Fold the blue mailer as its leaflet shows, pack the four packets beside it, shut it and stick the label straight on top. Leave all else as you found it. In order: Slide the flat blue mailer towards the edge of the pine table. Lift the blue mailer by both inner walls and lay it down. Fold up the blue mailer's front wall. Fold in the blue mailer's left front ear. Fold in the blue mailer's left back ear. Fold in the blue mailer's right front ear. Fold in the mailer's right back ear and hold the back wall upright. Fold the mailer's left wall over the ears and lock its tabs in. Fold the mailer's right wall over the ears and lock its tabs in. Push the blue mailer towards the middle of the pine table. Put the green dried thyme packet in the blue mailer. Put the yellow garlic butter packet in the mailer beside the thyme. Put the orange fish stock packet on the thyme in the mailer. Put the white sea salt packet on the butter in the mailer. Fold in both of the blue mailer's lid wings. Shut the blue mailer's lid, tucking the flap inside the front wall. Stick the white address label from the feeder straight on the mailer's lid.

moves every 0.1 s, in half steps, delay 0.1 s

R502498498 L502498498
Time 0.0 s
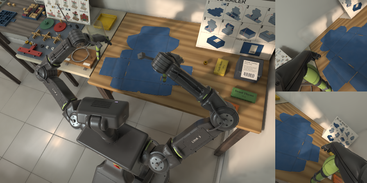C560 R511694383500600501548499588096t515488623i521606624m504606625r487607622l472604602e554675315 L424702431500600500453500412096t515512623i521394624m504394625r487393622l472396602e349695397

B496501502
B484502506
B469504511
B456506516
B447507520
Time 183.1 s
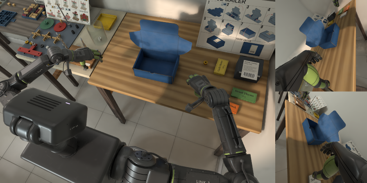C560 R541709365510597522460483590075t515502624i522592625m504592626r488593622l474590609e555680258 L410709419510597523408517465076t515499624i522408625m504407625r488407622l474409609e318680362

B554498500
B553498499
B549499499
B543499499
B534498500
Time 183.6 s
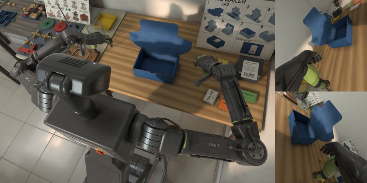C560 R553710391509597522461483590075t515502624i522592625m503592626r488593622l474590609e567679283 L422709445509597522408517465076t515499624i522408625m504407625r488407622l474409609e330680388

B525499500
B514500500
hold
hold
hold
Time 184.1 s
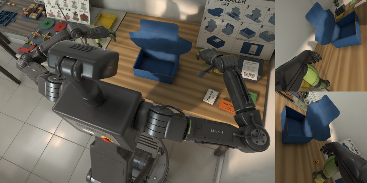C560 R556709399509597522461483590075t515502624i522592625m504592626r488593622l474590609e571679293 L426709453510597523408517465076t515499624i522408625m504407625r488407622l474409609e334679398

hold
hold
hold
hold
hold
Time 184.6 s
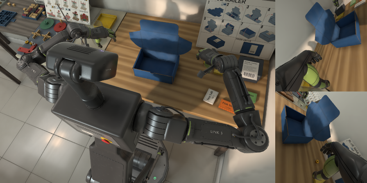C560 R557710399509597522461483590075t515502624i522592625m504592626r488593622l474590609e571680293 L426709453509597522408517465076t515499624i522408625m504407625r488407622l474409609e334680398

hold
hold
hold
Re494528507
Re489546511
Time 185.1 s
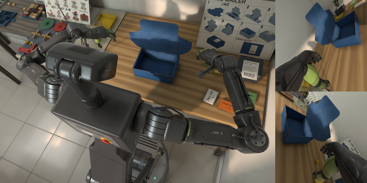C560 R556709398510597522461483590075t515502624i522592625m503592626r488593622l474590609e571679293 L426709453510597523408517465076t515499624i522408625m504407625r488407622l474409609e334680398

Re486554514
Re483556518
Re481560521
Re477562527
Re472564531
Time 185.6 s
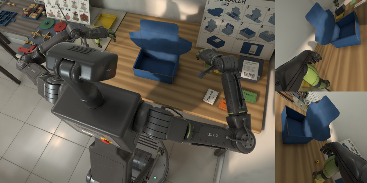C560 R556709398509597522461483590075t515502624i522592625m503592626r488593622l474590609e567693297 L426709453510597523408517465076t515499624i522408625m504407625r488407622l474409609e334680398

Re474552530
hold
hold
hold
R533514471498520505500t500497500i499502500m500503499r500502500l499506498
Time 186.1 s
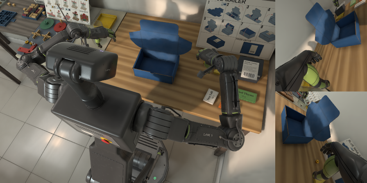C560 R556709399509597522461483590075t515502624i522592625m504592626r488593622l474590609e563704302 L426709453510597523408517465076t515499624i522408625m504407625r488407622l474409609e334680398

R568532444494538511500e490502435
R582538431493544514500m500502500e484506431
R582538431493544514500
R581538434492544512500
R582538436492544512500
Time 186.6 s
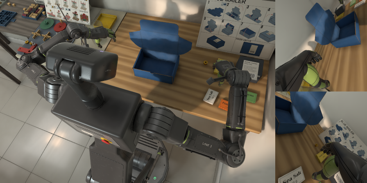C560 R574718384505599515495486599080t515499624i521594625m503594625r488595622l473596607e560705288 L426709453510597523408517465076t515499624i522408625m504407625r488407622l474409609e334680398

R582538438492542512500
R582538442492540512500
R577536451493534509500
R571534458494530507500
R558528467496526506500
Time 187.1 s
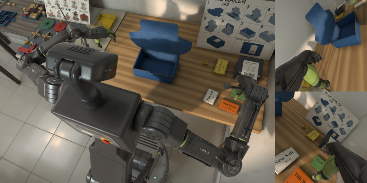C560 R596729369498600508532493594080t515499624i521594625m503594625r488595622l473596607e555707280 L426709453510597523408517465076t515499624i522408625m504407625r488407622l474409609e334680398

R544520475496520506500
R523508488
R507500495
hold
hold
hold
